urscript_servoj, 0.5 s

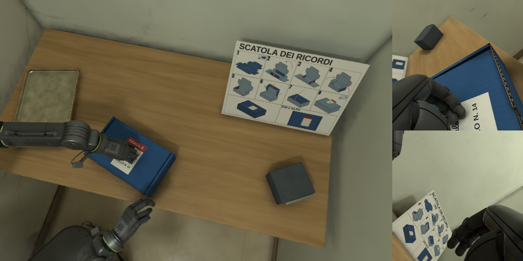R joints 36 21 -29 125 -11 -70 18, 590 -137 938, 79 -19 -59, 62 28 74, 16, tips 13 25 104, 20 53 105, 5 53 105, -9 34 56, -18 32 50. L joints 103 28 -102 74 110 -50 -12, 627 54 868, 1 -1 -100, -59 81 -2, 26, tips 12 -20 105, 18 -59 105, 4 -58 105, -11 -59 102, -23 -61 92. Torso joints 532. Base. Camera 658 -278 1769, 23 25 -94, 71 -70 -1
servoj([0.6296, 0.3699, -0.5007, 2.1845, -0.1908, -1.2273, 0.3065]) # right
rq_move(204) # right
set_thumb([0.013, 0.025, 0.104]) # right
set_index([0.020, 0.053, 0.105]) # right
set_middle([0.005, 0.053, 0.105]) # right
set_ring([-0.009, 0.034, 0.056]) # right
set_little([-0.018, 0.032, 0.050]) # right
servoj([1.7952, 0.4813, -1.7762, 1.2885, 1.9153, -0.8789, -0.2103]) # left
rq_move(174) # left
set_thumb([0.012, -0.020, 0.105]) # left
set_index([0.018, -0.059, 0.105]) # left
set_middle([0.004, -0.058, 0.105]) # left
set_ring([-0.011, -0.059, 0.102]) # left
set_little([-0.023, -0.061, 0.092]) # left
set_torso([0.532])
set_base([0.000, 0.000, 0.0000])

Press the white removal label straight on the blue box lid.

rq_move(203) # right
set_index([0.021, 0.053, 0.105]) # right
set_ring([-0.009, 0.034, 0.055]) # right
set_little([-0.018, 0.032, 0.049]) # right
servoj([1.8216, 0.5270, -1.7900, 1.4239, 1.8608, -0.8538, -0.1039]) # left
rq_move(173) # left
set_thumb([0.012, -0.019, 0.105]) # left
set_middle([0.004, -0.059, 0.105]) # left
set_little([-0.023, -0.060, 0.092]) # left
